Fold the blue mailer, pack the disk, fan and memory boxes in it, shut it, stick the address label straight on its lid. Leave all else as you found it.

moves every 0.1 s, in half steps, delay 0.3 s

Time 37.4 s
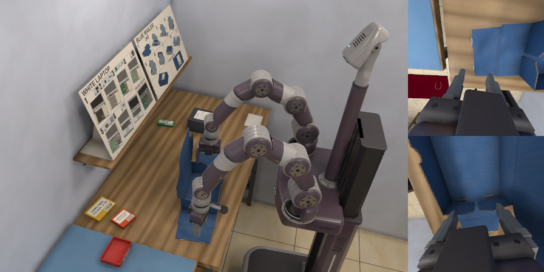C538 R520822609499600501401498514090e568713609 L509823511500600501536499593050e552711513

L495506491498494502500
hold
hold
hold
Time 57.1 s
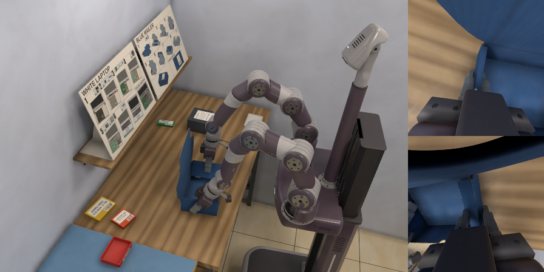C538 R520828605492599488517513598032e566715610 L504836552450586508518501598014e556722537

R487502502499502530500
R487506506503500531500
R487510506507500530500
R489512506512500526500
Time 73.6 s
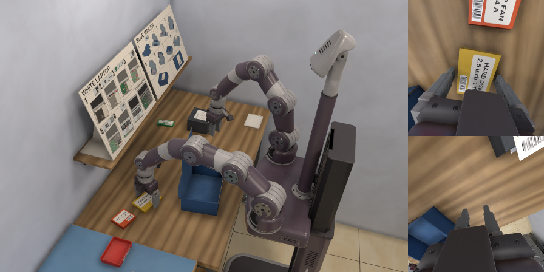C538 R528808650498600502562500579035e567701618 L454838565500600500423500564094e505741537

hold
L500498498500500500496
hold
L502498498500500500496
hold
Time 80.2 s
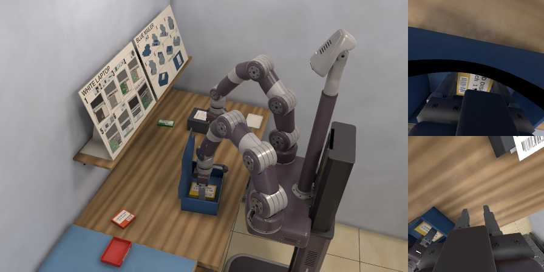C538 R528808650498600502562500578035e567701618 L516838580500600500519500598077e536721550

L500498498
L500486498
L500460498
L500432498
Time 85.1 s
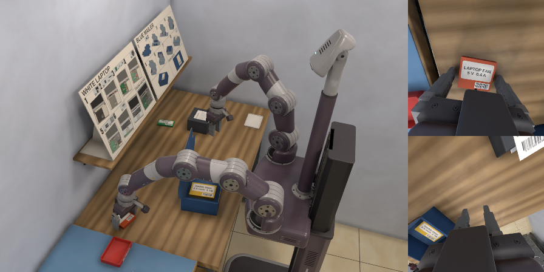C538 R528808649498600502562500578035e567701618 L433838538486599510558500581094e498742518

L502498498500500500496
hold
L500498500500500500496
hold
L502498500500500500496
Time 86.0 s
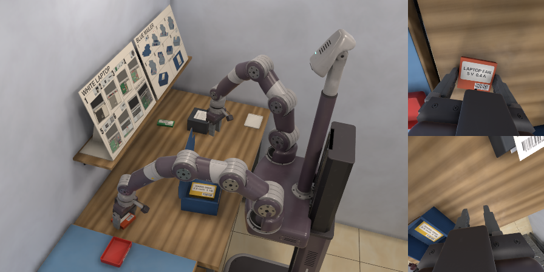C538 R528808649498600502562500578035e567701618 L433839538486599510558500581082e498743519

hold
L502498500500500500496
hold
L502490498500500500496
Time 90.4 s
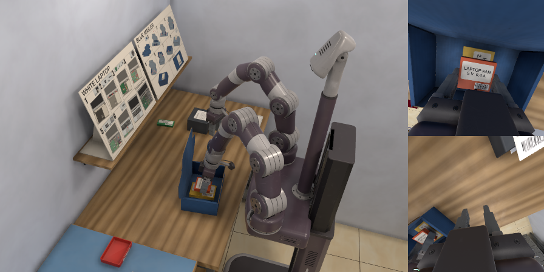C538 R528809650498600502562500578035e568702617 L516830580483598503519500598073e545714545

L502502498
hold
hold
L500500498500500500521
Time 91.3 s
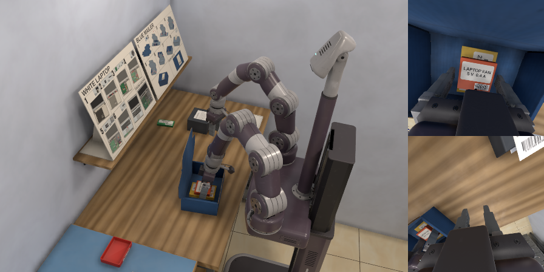C538 R528809650498600502562500579035e568702617 L516834580483598503519500598094e544717548

L500452498
L500428498
L499414494
L497424473498502498500
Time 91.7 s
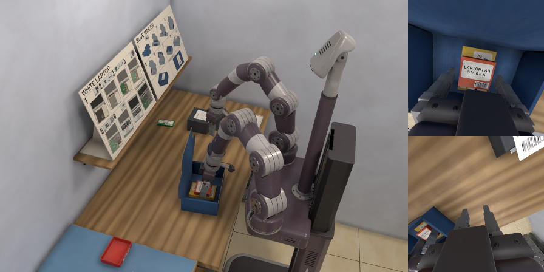C538 R528809650498600502562500579035e568702617 L517830580483598503519500598094e545716547

L491442450499506496500
L483466424499508496500
L479486403497510493500
L479494391497512493500
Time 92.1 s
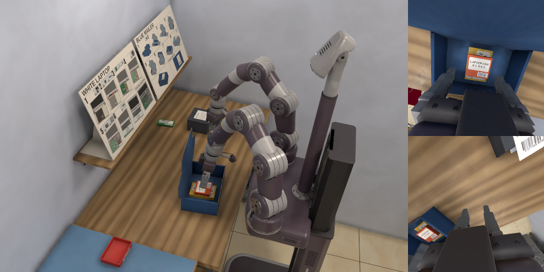C538 R528809650498600502562500579035e568702617 L516814576484599503520500598094e549705537

L479494391497512493500
L477494390495510493500
L476494392495510495500
L479494391495512495500
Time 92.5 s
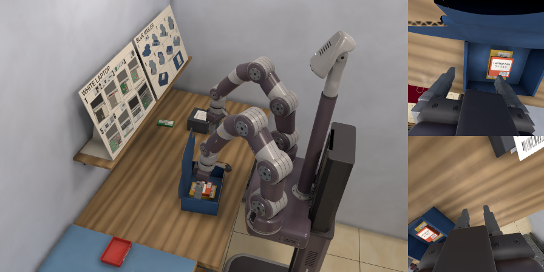C538 R528809650498600502562500579035e568702617 L511811556489599504529499596094e549700525

L479494391495512493500
L477494388495512493500
L477494390495512495500
L477494390495512495500
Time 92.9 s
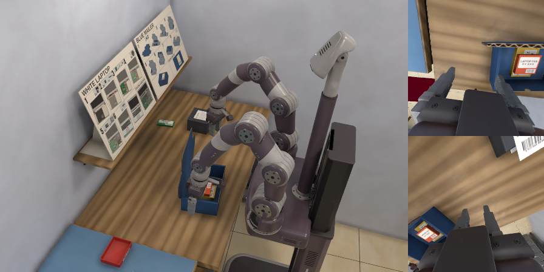C538 R528808650498600502562500579035e568702617 L505810532494600503537500593094e548697514

L479496399495510495500
L489498437
L496498475
L501498494498500500500
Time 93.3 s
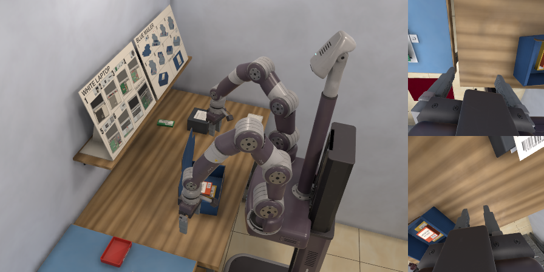C538 R528808649498600502562500579035e568702617 L500808509499600502545499589094e545697506

hold
hold
B500499500
B499492504
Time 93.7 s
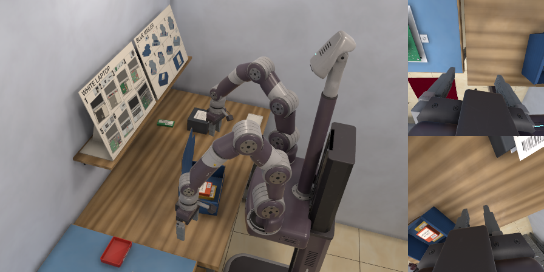C538 R528808649498600502562500578035e568702617 L499808503500600501546500589094e543697503

B497478510
B495463516
B493452521
B493445524
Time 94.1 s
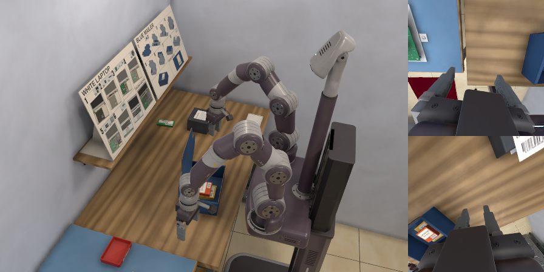C538 R527808650498600503561499579035e568702618 L500809504500600501546499589094e544697504

B493445524
B494451522
B495459518
B496473512
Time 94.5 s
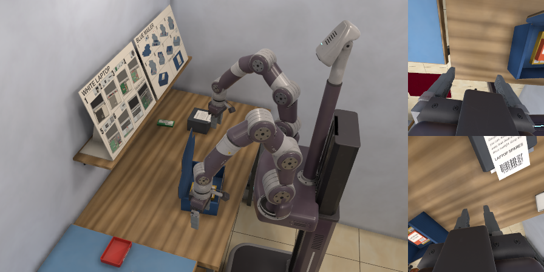C538 R530808667497600502556500583035e572703635 L512808519500600500540500592094e555697519

B498488506
hold
hold
hold
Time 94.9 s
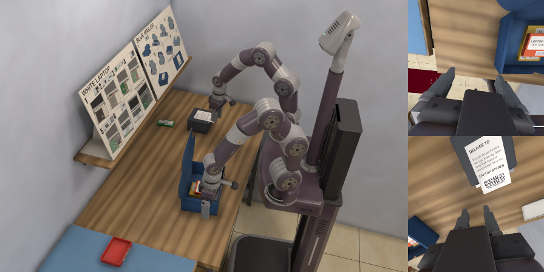C538 R531809678497600501552500585035e574702650 L520808529500600500535500594094e564697533

hold
hold
hold
hold
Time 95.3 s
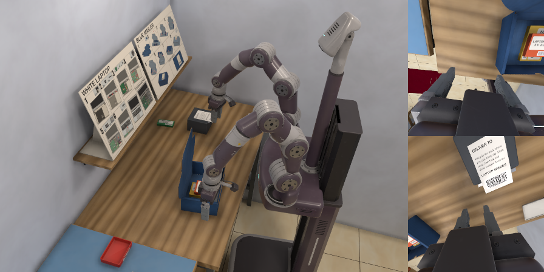C538 R530808676497600502552500586035e574702650 L519808528500600500535500594094e564697533

hold
hold
R451502522505486515540
R399506545511472530540
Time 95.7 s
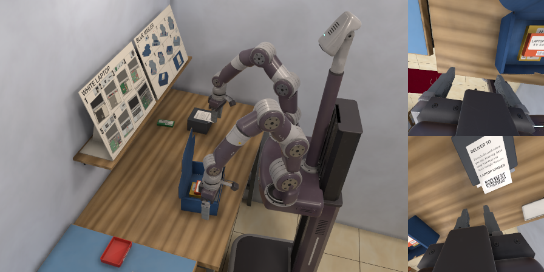C538 R530808677497600502552500585035e574702650 L519808528500600500535500594094e564697534

R379506552512466535540
R379506552512466537518
R390506548512470535500
R399510545511476530500
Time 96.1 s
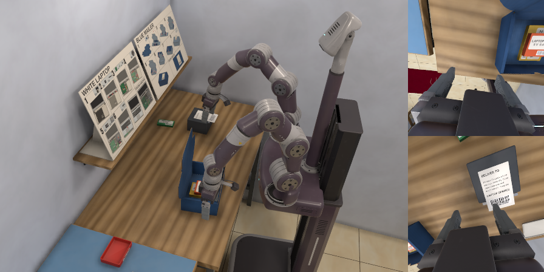C538 R516809683483598505540502592076e570705652 L520808528500600500535500594094e564697534

R409522543508482524500
R418538540505490517500
R427546536504496513500
R435548533503498509500
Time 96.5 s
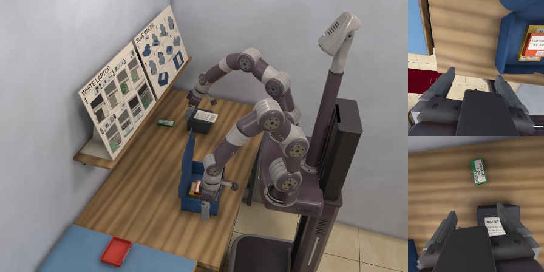C538 R492812693461592507519501598094e562714659 L519808528500600500535500594094e564697534

R442544528503500507500
R451538524503500507500
R467526516
R482512511
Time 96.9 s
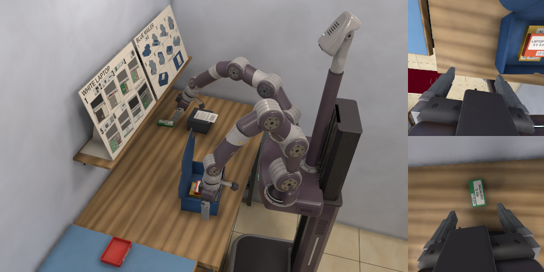C538 R476823701454589507516501599094e552729666 L519808528500600500535500594094e564697534

R493504505
hold
hold
hold
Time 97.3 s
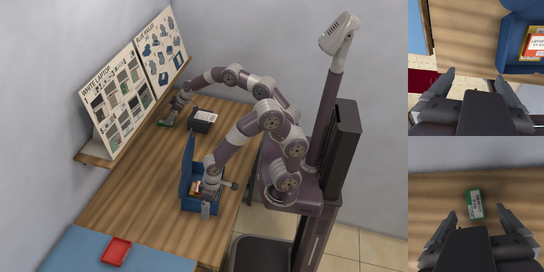C538 R470828705453588507516500599094e547739669 L519808528500600500535500594094e564697534

hold
R499512496499500494477
R497528493498500487500
R497532495498502487500
R496526497498502487500
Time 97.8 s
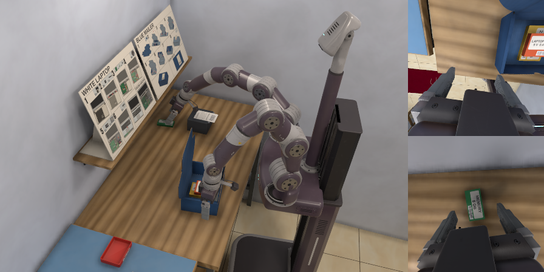C538 R470828705453588508516500599094e546740669 L519808528500600500535500594094e564697534

R496520497498500489500
R498514500499500492500
R500512500499500494500
R500508500499500496500
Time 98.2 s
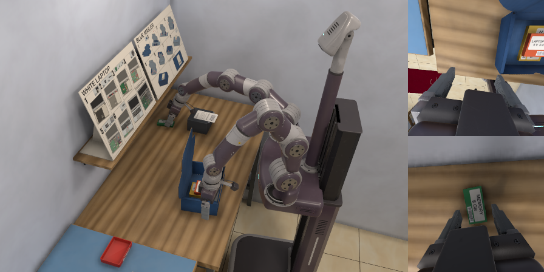C538 R468835704462592506516500599071e543747669 L519808528500600500535500594094e564697534

hold
R502500498
R502498498
hold
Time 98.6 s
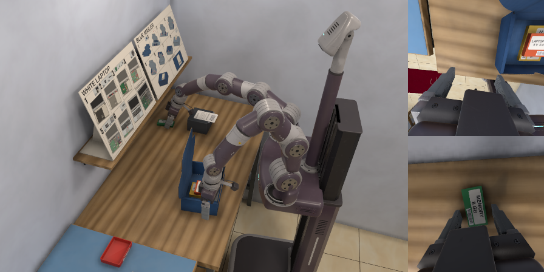C538 R468838704466594505516500599071e541752670 L519808528500600500535500594094e564697534

hold
hold
R502498498500500500496
hold
R502498500500500500496
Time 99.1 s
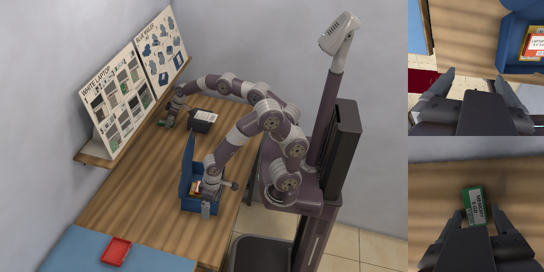C538 R468838704466594505516500599071e541752670 L519808528500600500535500594094e564697534

hold
R502496498500500500496
R500496498
R500498498502500500496
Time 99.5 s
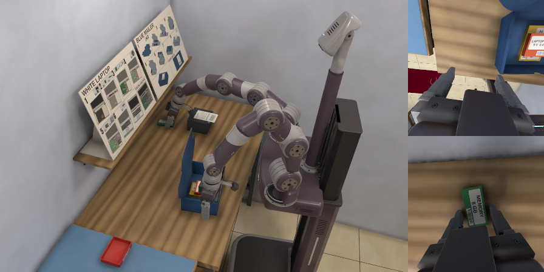C538 R468838704466594505516500599063e541752670 L519808528500600500535500594094e564697534

hold
R502498498500500500496
hold
R502498500500500500496
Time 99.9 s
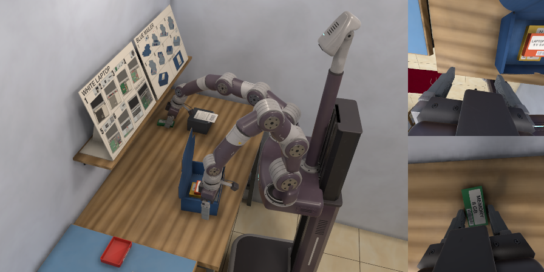C538 R468838704466594506516500599055e540752669 L519808528500600500535500594094e564697534

hold
R502496498500500500496
R502496498
R502498498500500500496
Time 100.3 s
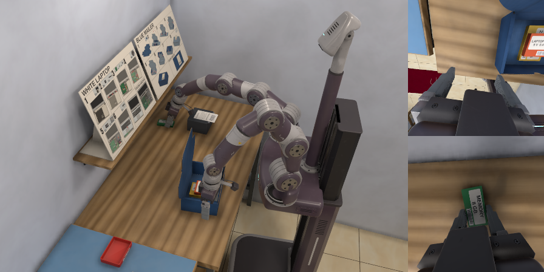C538 R468838704466594506516500599047e540752669 L519808528500600500535500594094e564697534

hold
R504492499500500502496
R509480495501500504500
R518472479501500504500
R528470454500500502505
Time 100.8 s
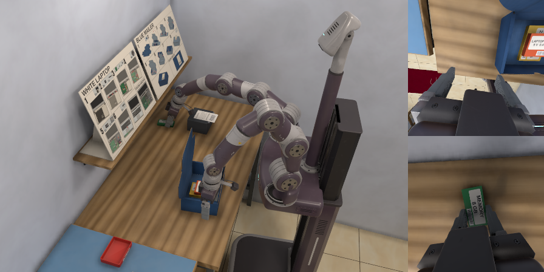C538 R468838704467594506516500599044e540752669 L519808528500600500535500594094e564697534

R537470438
R543466430500498500500
R551464432
R562462438498500498500
